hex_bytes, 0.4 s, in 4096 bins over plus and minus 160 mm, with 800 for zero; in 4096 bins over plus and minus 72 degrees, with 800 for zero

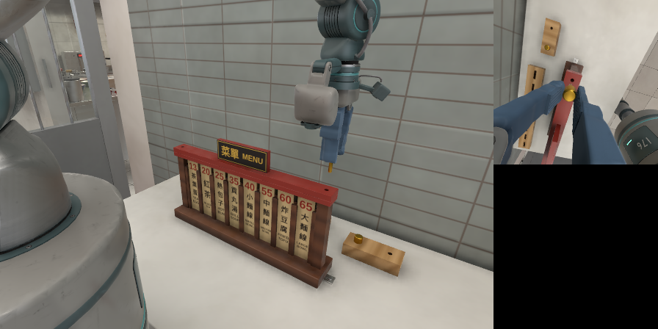R 166 215 533, -1 100 -1, -60 -1 -80, 21. Base. Camera 534, 0 40 92, 100 0 0

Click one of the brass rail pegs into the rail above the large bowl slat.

7EA82E97D800800800FEA800800800
